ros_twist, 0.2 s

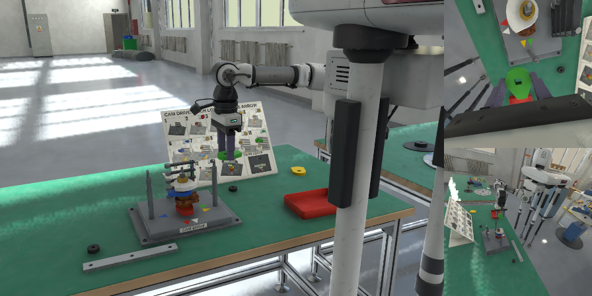R 614 78 1034, 0 1 -100, 98 -18 0, 51. Base. Camera -263 643 1383, 81 -51 -30, -54 -84 -2

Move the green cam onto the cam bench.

twist: {linear: {x: -0.107, y: -0.181, z: -0.172}, angular: {x: 0.00, y: 0.01, z: -0.02}}
gripper: {position: 0.035}
cmd_vel: {linear: {x: 0.000, y: 0.000}, angular: {z: 0.00}}
